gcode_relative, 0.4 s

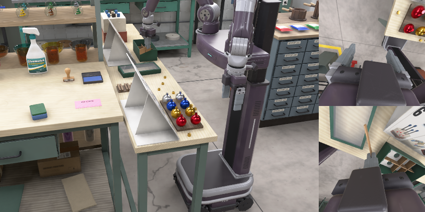R 340 -473 125, 0 0 -100, 62 -78 0, 1. L 239 499 225, 0 0 -100, 0 -100 0, 94. Base. Camera 834 1522 841, -24 -84 -49, -96 27 2

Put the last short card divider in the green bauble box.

T1 G91 G1 X-33.0 Y-85.7 Z1.5 A0.1 B0.1 C-14.4 S0.3
T2 G91 G1 X-0.3 Y-0.3 Z0.2
